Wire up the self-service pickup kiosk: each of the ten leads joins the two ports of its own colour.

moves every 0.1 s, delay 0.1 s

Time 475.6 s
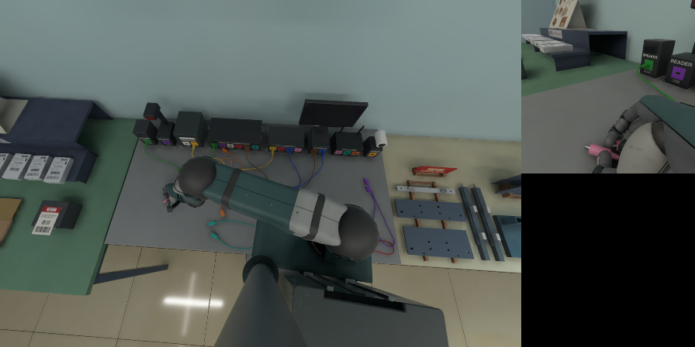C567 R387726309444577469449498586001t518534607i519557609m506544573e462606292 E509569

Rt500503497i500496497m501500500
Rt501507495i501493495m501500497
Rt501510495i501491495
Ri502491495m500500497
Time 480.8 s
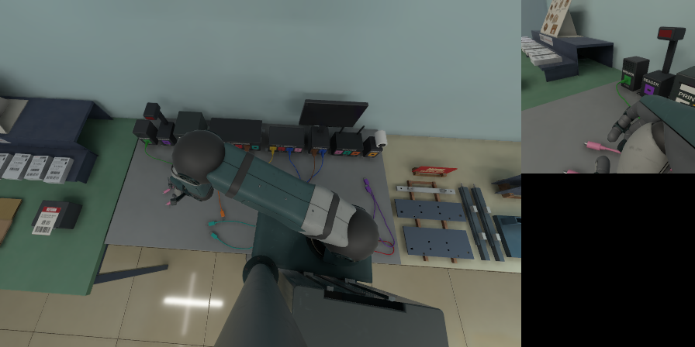C567 R400708312446579471452500588013t517527606i517567608m506543574e468583294 E509569

R496523496
R499517498
R500513499
hold
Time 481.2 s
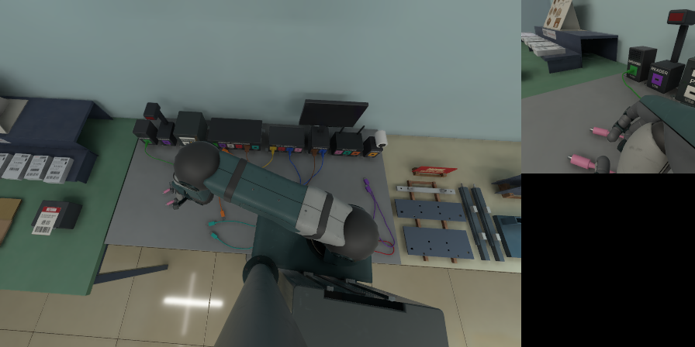C567 R399717310446579470451500587013t517527606i517567608m506543574e465592293 E509569

hold
hold
R501500500
R500501500
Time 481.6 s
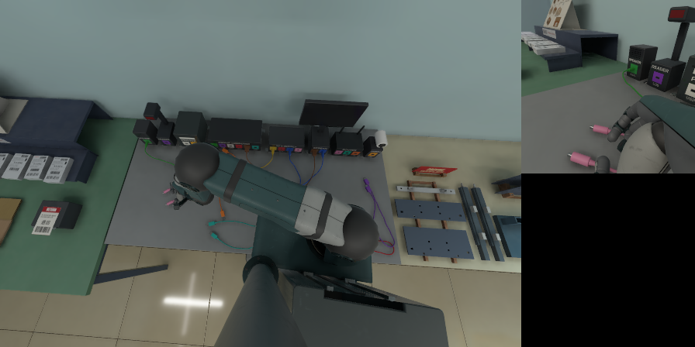C567 R399718310446579470451500587013t517527606i517567608m506543574e465594294 E509569

R496503498500499500500
R492505496
R490507494500498500500
R489508493500498500500
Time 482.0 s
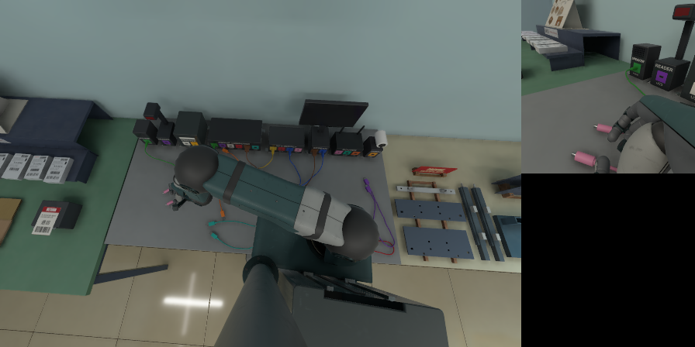C567 R396720309447579469450500587013t517527606i517567608m506543574e464595293 E509569

R489510493500498500500
R491512494
R495512496500499500500
R497510498
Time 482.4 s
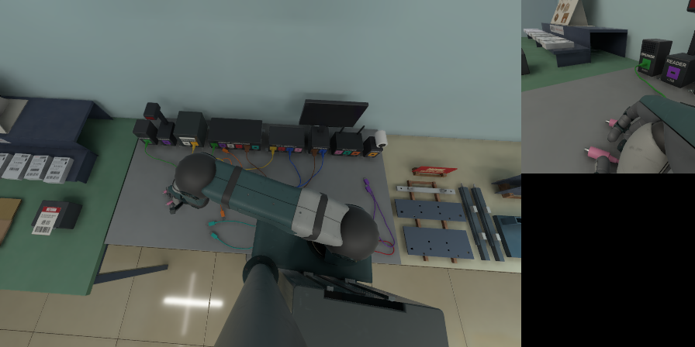C567 R392724306447579468448500585013t517527606i517567608m506543574e463600291 E509569

R500509500
R500507500
hold
hold
